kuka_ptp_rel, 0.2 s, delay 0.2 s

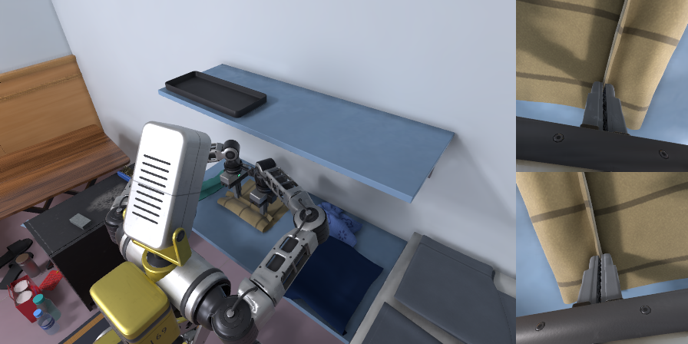R joints 101 4 -99 72 -75 82 -23, 473 51 29, 0 7 -100, 100 -1 0, 2. L joints 88 43 -80 94 91 -95 -39, 478 187 29, 0 -7 -100, -100 0 0, 2. Torso joints 188. Base. Camera -152 -477 873, 59 51 -63, 64 -76 -3

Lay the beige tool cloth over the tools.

R: PTP_REL {A1 0.17, A2 0.40, A3 0.02, A4 1.54, A5 -0.07, A6 -0.22, A7 1.11}
R: GRIP(3.4)
L: PTP_REL {A1 -0.14, A2 0.58, A3 0.14, A4 1.50, A5 0.10, A6 -0.02, A7 0.92}
L: GRIP(3.0)
